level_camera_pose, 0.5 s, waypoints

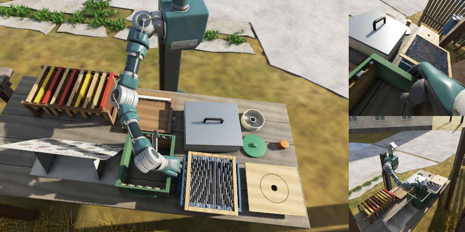R 19 933 287, -15 96 22, 98 16 -6, 39, tips 15 21 124, 21 75 126, 4 75 126, -13 74 122, -28 75 109. Base. Camera 1052, 4 87 49, 100 -5 0
R505733322485596522598516494039t500500500i500500500m500500500r500500500l500500500 B500500500

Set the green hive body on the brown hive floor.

R506740322485596522598517494033i500495500m500495499r500499500 B500500499
